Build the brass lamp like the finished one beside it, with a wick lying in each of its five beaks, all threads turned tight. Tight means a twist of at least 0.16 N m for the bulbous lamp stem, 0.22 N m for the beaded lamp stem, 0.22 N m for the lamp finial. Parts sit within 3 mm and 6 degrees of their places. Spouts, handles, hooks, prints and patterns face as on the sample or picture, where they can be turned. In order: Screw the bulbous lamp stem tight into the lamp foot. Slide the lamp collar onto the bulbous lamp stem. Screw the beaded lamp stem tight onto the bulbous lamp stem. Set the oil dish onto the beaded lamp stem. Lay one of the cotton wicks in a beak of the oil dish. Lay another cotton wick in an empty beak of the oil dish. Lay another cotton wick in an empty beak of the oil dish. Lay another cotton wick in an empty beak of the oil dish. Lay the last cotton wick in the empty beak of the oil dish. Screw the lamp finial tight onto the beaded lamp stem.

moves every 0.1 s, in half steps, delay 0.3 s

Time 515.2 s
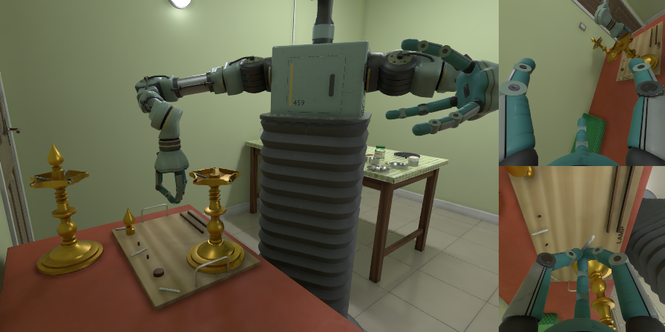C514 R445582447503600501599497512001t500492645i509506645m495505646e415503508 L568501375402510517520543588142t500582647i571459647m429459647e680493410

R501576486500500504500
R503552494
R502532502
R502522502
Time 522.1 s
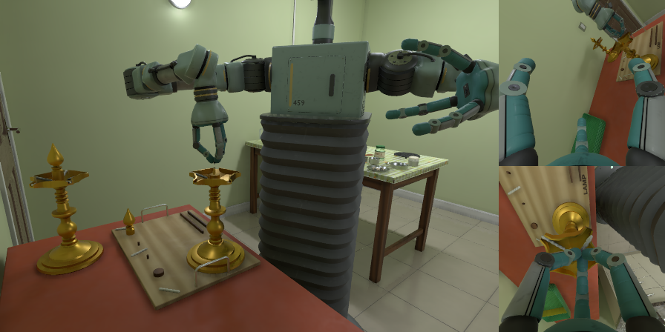C514 R478542434513599500599487498001t500490645i507504645m494504645e417494479 L568501375402510517520543588142t500582647i571459647m429459647e680493410

R504526504
R502512502
R500504502
hold
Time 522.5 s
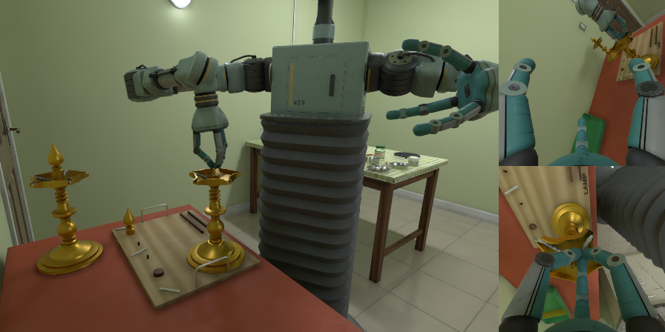C514 R479547435512599500599488498001t500490645i507504645m494504645e418497479 L568501375402510517520543588142t500582647i571459647m429459647e680493410

hold
Rt500495500i502500502m497500502
Rt500496500
Rt500496499
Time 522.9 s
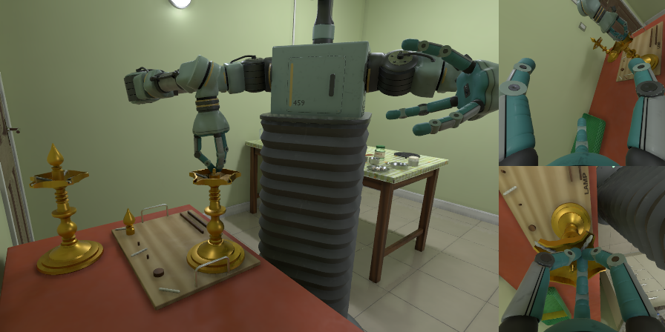C514 R479548434512599500599488498001t500490645i507504645m494504645e418497479 L568501375402510517520543588142t500582647i571459647m429459647e680493410

Rt500497500
Rt500499501
hold
Rt500500501
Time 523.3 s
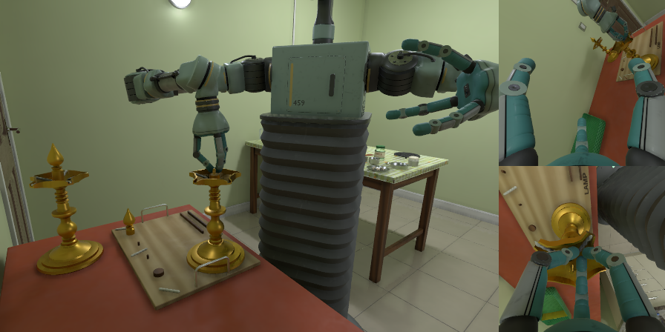C514 R479548434512599500599488498007t500485645i509505647m491504647e418497479 L568501375402510517520543588142t500582647i571459647m429459647e680493410

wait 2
R498478504
R493458505
R485454513498496500500
R475468526498490500500
R455488550498482498500
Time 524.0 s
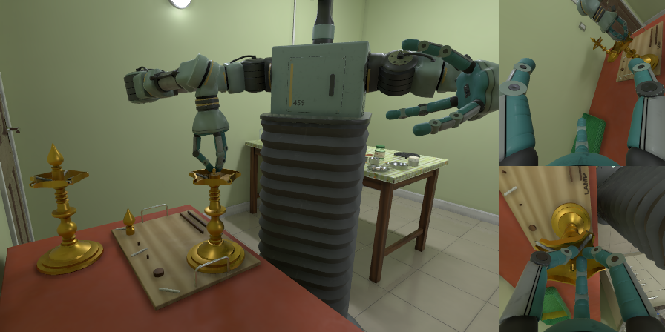C514 R478545435512599500599488498007t500485646i509505647m491504647e418495479 L568501375402510517520543588142t500582647i571459647m429459647e680493410

R437500570498474498500
R424510581498466500500
R424516583498460500500
R427520575498458502500
